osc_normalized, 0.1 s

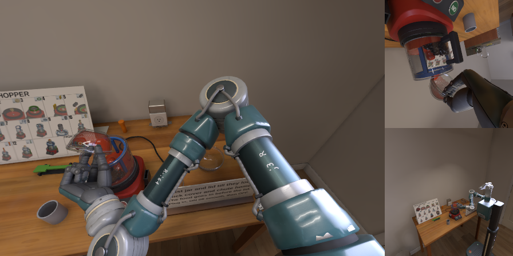R 405 188 267, 90 5 43, 18 87 -47, 0, tips 13 37 124, 24 47 125, 6 53 126, -10 43 55, -22 42 51. Base. Camera 136 -13 557, 74 -11 -67, -15 -99 0

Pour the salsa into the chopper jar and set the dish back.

[0.000, 0.000, 0.000, 0.000, 0.000, 0.000, 0.99, 0.000, 0.000, 0.000, 0.000, 0.000, 0.000, 0.000, 0.000, 0.000, 0.000, 0.000, 0.000, 0.000, 0.000, 0.000, 0.000, 0.000, 0.000]
